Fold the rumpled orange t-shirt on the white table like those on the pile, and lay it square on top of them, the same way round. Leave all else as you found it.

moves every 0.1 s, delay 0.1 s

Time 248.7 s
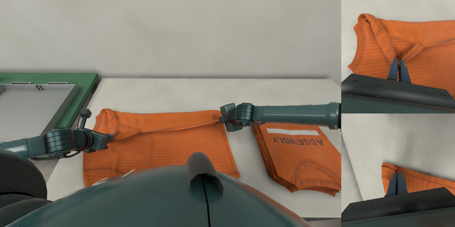C549 R565635356501584554525552418003e609546284 L440627328520581554594499466006e371553259 E510550

R498491509500501501500 L507469530502496499500
R498491510 L506470532502496499500
R499491511500501500500e494492506 L505473535503496499500
R499491511500502501500 L503475537503496499500
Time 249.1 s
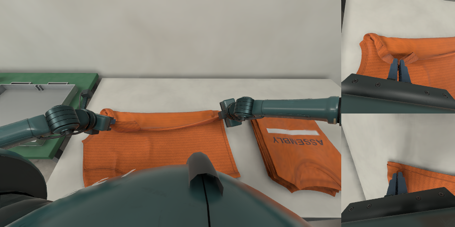C549 R565631360500585553523552417003e608544285 L442614340517580558596499472006e374560263 E510550

R499490513500502501500 L502478538503497499500
R499489515500502501500 L501478540503498500500
R499489517500502501500 L501481541503499500500
R500489518500502501500 L501483542503499499500
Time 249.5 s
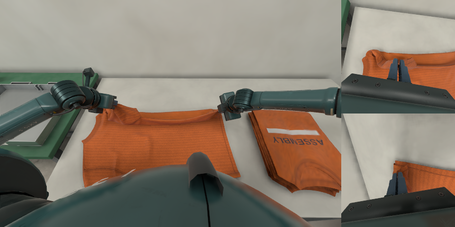C549 R564627365500585553520552417003e605541287 L444604356515577562597500476006e380570272 E510550

R500492518500502501500 L501488542503498499500
R500495519500502501500 L500492543503498499500
R499499520500502501500 L500497544
R499500521500502502500 L500500544501498500500
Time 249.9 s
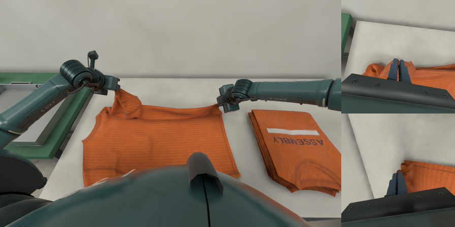C549 R564623373501585553517552416003e601540290 L444599375515575565598499478006e389575283 E510550

R500501522500502502500 L500503544501497500500
R501500522500503501500 L500506544
R500502520500503501500 L499510543501498500500
R500503519501502501500 L499514541501497500500
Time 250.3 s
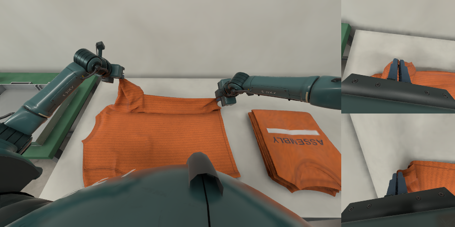C549 R564623382500585552512552415003e595543294 L445600393514574566598500480006e400577294 E510550

R501506518501502501500 L500520539500497500500
R501508516500502501500 L500524534500498500500
R501509512 L499522526501498500500
R501506508500501501500 L499517517
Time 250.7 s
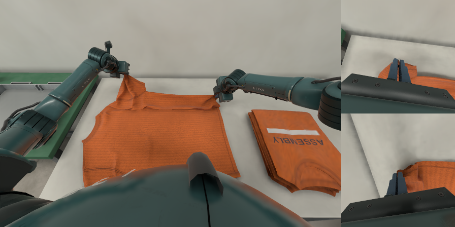C549 R564624389500585553509553415003e588549296 L445606408512574566599499483006e412576304 E510550

R501503503 L499509508
hold
R500500500 L499501500
hold
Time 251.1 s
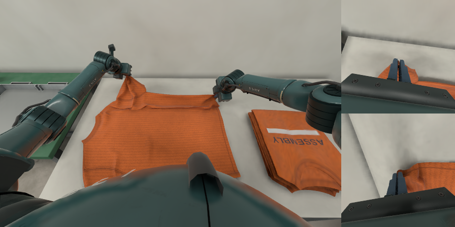C549 R564627392500585553508552415003e585551297 L445612414511574566599500484006e416576306 E510550

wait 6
L500499499
R500497497 L501495491499500500500
R500495493500500499500 L503489482
R500492488501499499500 L504484471498501501500
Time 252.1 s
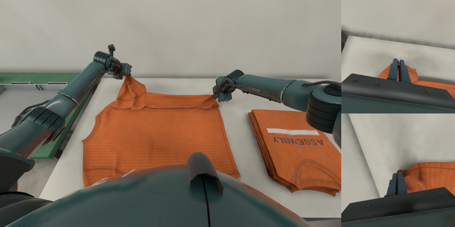C549 R564627392500585553508552415003e586551297 L445612414511574567599500485006e415577305 E510550

R499493485500498499500 L505482463
R500494483500498499500 L505486458498502501500
R500497482500498499500 L504492456498502500500
R501498481500498499500e514489495 L503497455499502500500
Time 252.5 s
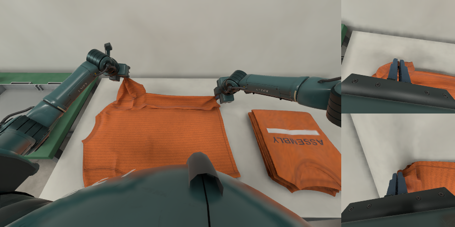C549 R564624387501585553510553416003e592546295 L447605401511575565599500484006e405578298 E510550

R501500480500498498500e513489494 L502500454501502500500
R501501480500497498500e513490493 L501501454501502500500
R500503480500497499500 L501503454501502499500
R501504481501497499500 L501508457502503499500
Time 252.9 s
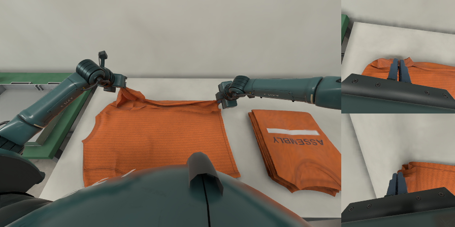C549 R565624377501585553515552416003e598541292 L447604379513575565598500480006e394578287 E510550

R501507480501497498500 L500515458502504500500
R501510481501497498500 L499522461502504500500
R501512482502498499500 L498527465502504499500
R502513483502498499500 L498532468501504499500
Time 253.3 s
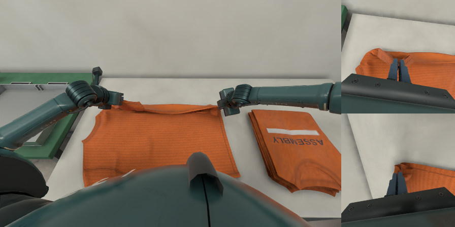C549 R565626370501584554519553417003e603541289 L447608363516573566597500476006e384576273 E510550

R501513485502498499500 L497534471500505500500
R501515486502498498500 L497537473500505500500
R501515488503498498500 L496536477500504500500
R501513490502498499500 L497531482500503500500
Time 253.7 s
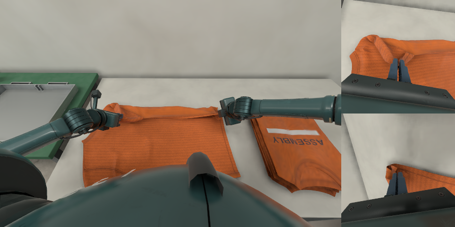C549 R566632363501582557523555420003e607545286 L446624349521572566595500469006e379573262 E510550

R501508494 L498522489500503500500
R500504497 L499512495
hold
hold
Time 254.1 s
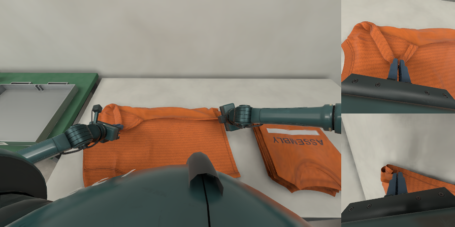C549 R566636360501581558525557421003e608548284 L445633343524572565594500465006e379575257 E510550

hold
R500502498 L500504495499500501500
R500503495501499499500 L500508491e503507491
R500504493 L501510489499500500500e506512485
R501504493 L501509490499500500500e507513484
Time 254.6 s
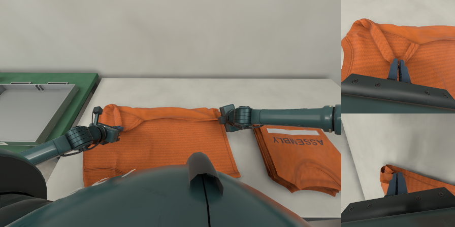C549 R566637358501581559526557422003e608549283 L445635341524573564594500465006e380576255 E510550

R501505493 L500509490498500501500e508513484
R500504494500500500517 L500509490498500501525e508512485
R500503496 L500506494
hold
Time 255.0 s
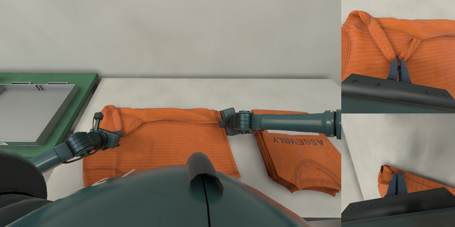C549 R566639356501581559526557422005e610550282 L445639337523574563594500465010e383581249 E510550

hold
L500500500
hold
R501503497 L500499499
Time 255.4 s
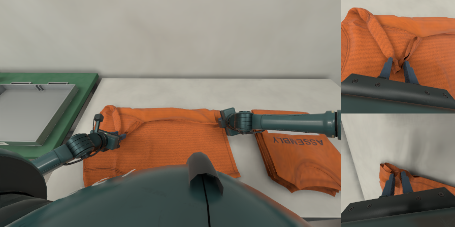C549 R566638356501580560526558422018e610550282 L445640336523574563594500465031e383582248 E510550

R501498492 L499494493497500501500
R502490485499500500506e508489495 L496488486494500502503
R502479481497501500500 L494479483491499503500
R501472479493502501505 L493474484488499504506
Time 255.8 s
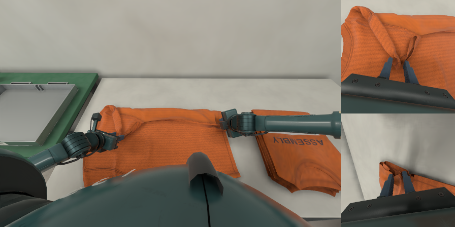C549 R566636351501581559526557422025e612549280 L444636332522578558594500465034e381578248 E510550

R501471479489502501500 L493472489486498505500
R501472481487503502504 L493471494486497505500
R501474484486503502500 L494471497486496504500
R500474486486503501500 L495472497486496504503
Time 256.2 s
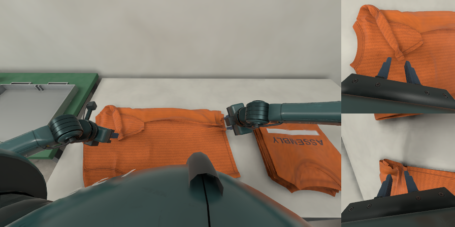C549 R567624343501589546521544413033e616537278 L441624328514589543595500469037e376569256 E510550

R500480491488503501500 L496478497489497503500
R500486495491502501500 L498485498492498503500
R500493498 L499492499
R500497500499500500503 L500498500
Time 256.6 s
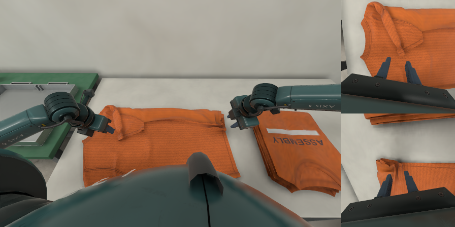C549 R567617339501595532517532407033e616529277 L439616327508595531596500473040e376567263 E510550

hold
hold
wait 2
B496499500
B486498500
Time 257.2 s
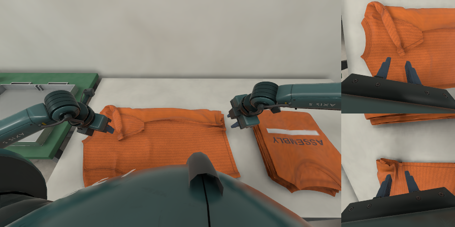C549 R567616339500595531517531406036e616529277 L439616327508595530596500473040e377567264 E510550

B472495500
B459493500
B449491500
B442490499
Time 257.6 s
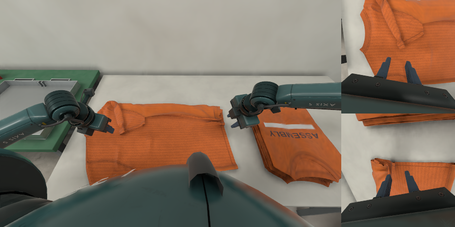C550 R567616339501595531517531406036e616529274 L439616327508595529596500473040e377567261 E510550

B439489499
B441489500
B447490500
B456492500
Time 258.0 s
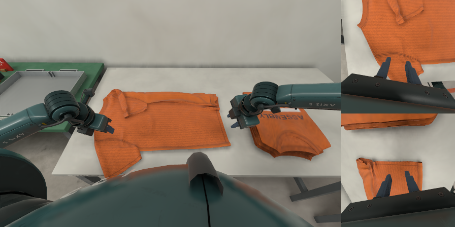C549 R567616339501595532517531407036e616529278 L439616328508595530596500473040e377567265 E510550

B469495500
B483498500
hold
hold
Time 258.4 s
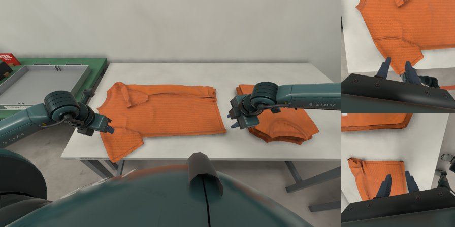C549 R567616339501595532517531407036e616529278 L439616328508595530596501473040e377567265 E510550

hold
hold
hold
hold
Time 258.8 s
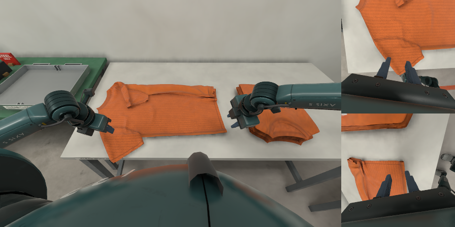C549 R567616339500595531517531406036e616529277 L439616327508595530596501473040e377567264 E510550

hold
R499503500498501500500 L501503495498499500503
R498507501495503501500 L503506489495498501508
R497511502492505501500 L504509483492497502500
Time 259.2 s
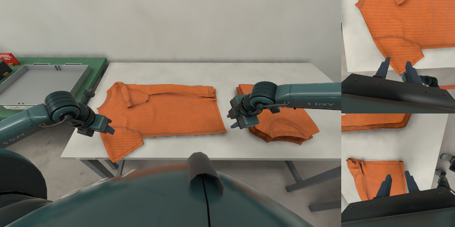C549 R567616339501595531517530406036e615529278 L439616327508595529597500474043e377567264 E510550

R497513502490506501503 L505511479491496502505
R496514502489506501500 L506512477490496502500
R496513502490506501500 L506512477490497502500
R496511501492505501500 L504509482492497501500
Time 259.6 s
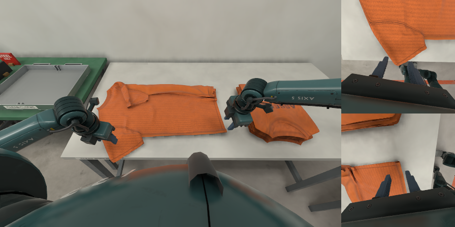C549 R565622340501599515507515401039e611532283 L442621317503599515598500480053e379571265 E510550

R498508500494503501500 L503506487495498501500
R499504500 L502503493497499501500
L501501498499500500503
hold
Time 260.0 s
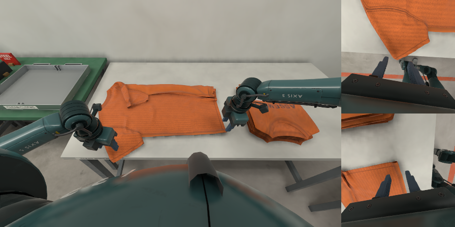C549 R564625340500600508503508400039e607535286 L443623313501600509598500482053e381574265 E510550

R500500500500501500500
hold
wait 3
R500500501
L500500501
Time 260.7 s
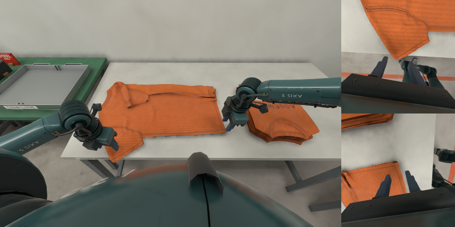C549 R564625340500600508503508400039e607535286 L443623313502600509598500482056e380574265 E510550

R500500501
hold
hold
hold
R501502501 L500501499500504500500
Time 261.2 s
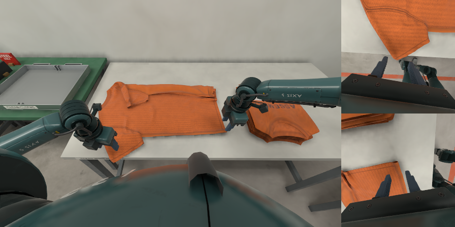C549 R564625341500600508503508400039e607535286 L443623313502600509598500482056e381574265 E510550

R501503501499500500500 L500502499500508501500
R502504502 L500503498500513502500
R502505502499500500500 L500503498501516502497
R502506502498501500500 L500504498501518502500
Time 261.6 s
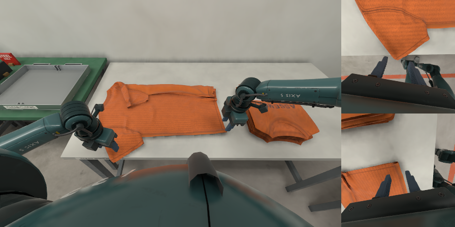C549 R564626341500600508503508400039e607536286 L443624312501600509596501471056e380573265 E510550

R501505502498501500500 L500505497500518502500
R501505503498501500500 L499506498500518502500
R502506502 L499506498500518502500
R502506502498500500500 L500506499501518502500
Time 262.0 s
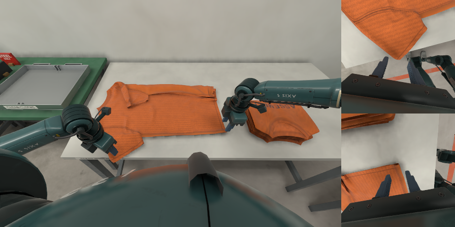C549 R565628342500600505501505400039e605538287 L443626311501600509585504447053e379571266 E510550

R502506502498500500500 L500506499501518502500
R501506502498501500500 L500506499501518502500
R500507500 L500507499500518502497
R500507500499501500500 L500507499500518502500
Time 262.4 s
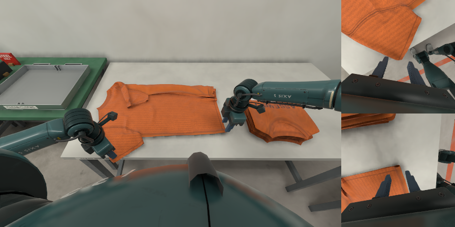C549 R566630343500600502501502400039e604540288 L442629311500600510570507429053e378570266 E510550

R501506500 L500507499501518502500
R501506500499500499500 L500507500501518502500
R500506500 L500508500501518502500
R500507500 L500509501502517503500
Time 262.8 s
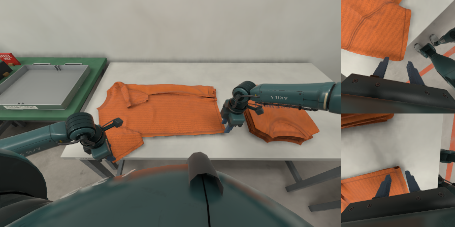C549 R566633343500600501500501400039e603542289 L442632310500599510548509413050e378569267 E510550

R500507500 L500509501502518503500
R500507499 L501510501502518502500
R500506500 L500511501503518502500
R500506500 L499511500503517503500
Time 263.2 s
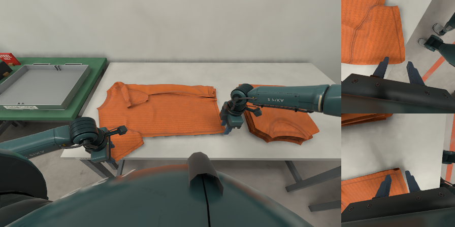C549 R566636343501600500500500400039e602544289 L443635311499599513523512403050e378569267 E510550

R500506500 L500511500502517503500
R500505500 L501509501502514502500
R500504500 L500507500501509501500
R500505500 L500507500501504500500
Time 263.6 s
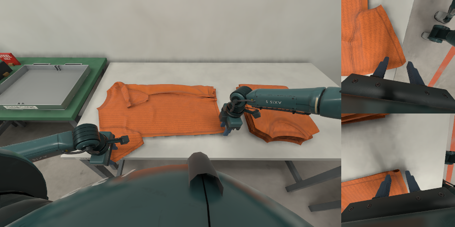C549 R566639343501600500500500400039e601545289 L443640311500599517495517402050e379569267 E510550

R500507500 L500508500
R500508500 L500508500
R500508500 L500507500
L500505500
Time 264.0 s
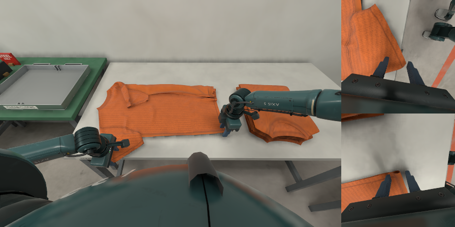C549 R566641343501600501500501400039e601547290 L442644311500598517491517402050e379570266 E510550

hold
hold
hold
R500504500499500501496 L500500502499501500493
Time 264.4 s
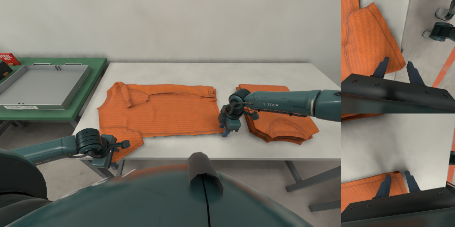C549 R566641344501600501500501400039e601547290 L442645311500598518491518402050e379571266 E510550

R500503501499500501491 L500501504498501500486
R500503501 L500500505496501501500
R500503501499500500494 L500500503494500501490
R500503502 L500500504491500500500
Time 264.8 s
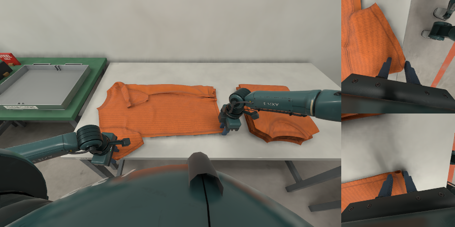C549 R566641345500600501500501400026e600547290 L442644313500599514490514402032e380571267 E510550

R500503502499500500495 L500500504489500500494
R500503502 L501500504490500500500
R500503502499500500494 L501501504491500500492
R500503503 L501501505
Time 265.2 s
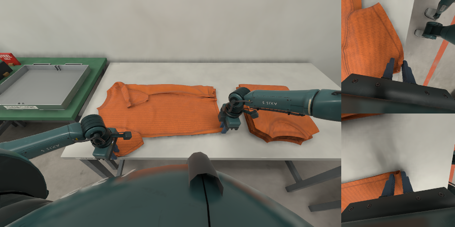C549 R566641346500600501500501400019e600548290 L443644314500600502490502401022e382574271 E510550

R500503503499500500495 L501501504498500500495
R500503503 L500502504
R500503502 L500502504500500500495
R501503502500500500495 L500502504
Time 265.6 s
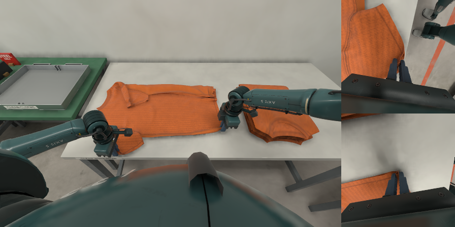C549 R566641347500600501500501400008e598548291 L443644316500600498490498400005e384575273 E510550

R500503502 L500502503
R500504501
hold
hold
R500500501499500500500 L500494502
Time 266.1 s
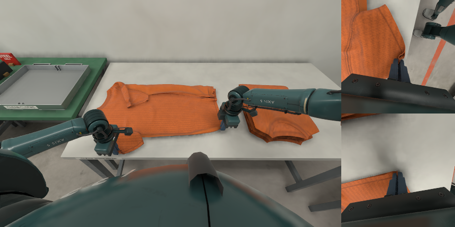C549 R566641348500600501499501400003e598549291 L443644317500600498490498400004e384575273 E510550

R500496503498500500500 L501485503
R500491506497500500500 L501476506
R500487507497500500500 L501470509501500500500
R500488508497500500500 L501468512
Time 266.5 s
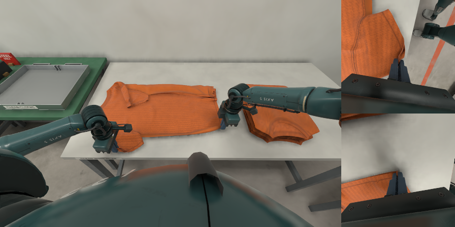C549 R566639349500600498499498400003e597548292 L443638318500600498490498400004e384574274 E510550

R500490509497500500500 L501469514
R499490510497500500500 L501470517499500500500
R499491511497500499500 L501473519498500500500
R499492512496500500500 L501475522498500500500
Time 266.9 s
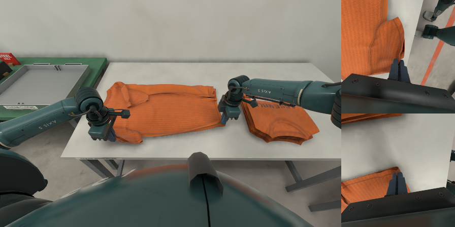C549 R566634353500600494499494400003e593547294 L444625324500600499491499400004e384571279 E510550

R500494513496500500500 L501477525498500500500e514505519
R500495514496500500500 L502480526498500500500e515502521
R500496514497500499500 L502482526498500500500e511492523
R500497512497500499500 L501486522e506486519
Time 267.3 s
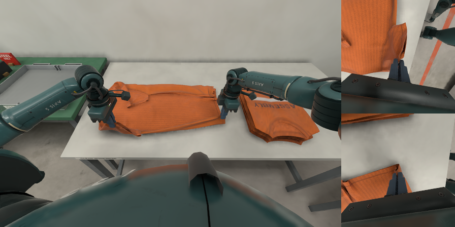C549 R565631358500599488499488401003e585549297 L444614334500600496491496401004e390572287 E510550

R500498508 L500491516e503487513
R499499504499500500500 L500496508500500500500e501492507
hold
L500500500
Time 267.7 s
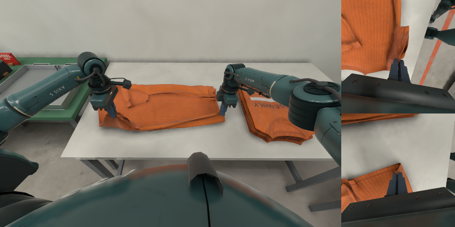C549 R565630362500599485499485401003e577552299 L445610341500600494491494401004e391567293 E510550

R501500500
hold
hold
hold
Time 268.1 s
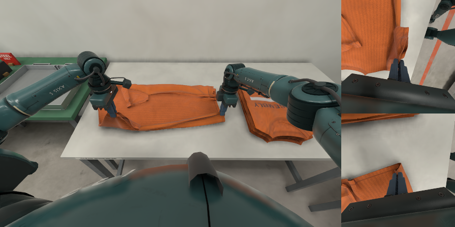C549 R565630362500599485499485401003e576552299 L445610341500600494491494401004e391567293 E510550

R500500499 B501500500
R500500498 B502500500
R500500497 B504501500
R500500495 B505501500
R500500494 B506501500
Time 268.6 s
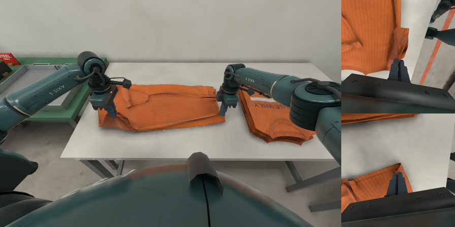C549 R565630361500599485499485401003e578552299 L445610341500600494491494401004e391567293 E510550

R500500493 B507501500
R500499491 B509502500
R500499490 B510502500
R500500489 B511502500
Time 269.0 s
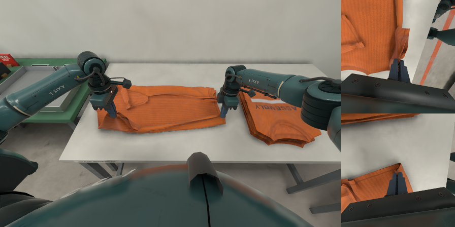C549 R565630358500599485499485401003e583550298 L445610341500600494491494401004e391567293 E510550

R500500487 B512502500
R500499486 B514503500
R499499486 B515503500
R499500485 B515503500
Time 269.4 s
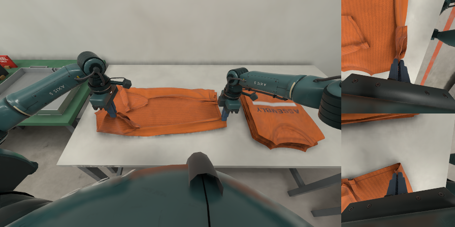C549 R565630353500599485499485401003e590547297 L445610341500600494491494401004e391567294 E510550

R500500484e514490493 B515503500
R501499484 B516503500
R500499483500500500500 B517503500
R500500483 B517503500
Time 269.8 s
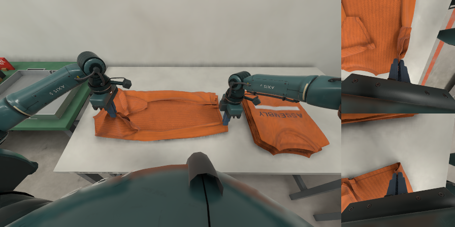C549 R565630346500599485499485401003e595544293 L445610341500600494491495401004e391567293 E510550

R500500483 B516503500
R500499483500500501500 B516503500
R500500483 B517503500
R500500484 B517503500
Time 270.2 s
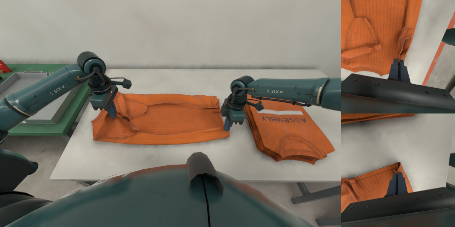C549 R565630339500599486499486401003e601542290 L445610341500600494491494401004e391567293 E510550

R499500484 B516503500
R500499484 B515503500
R500499485 B515503500
R500500486 B514503500
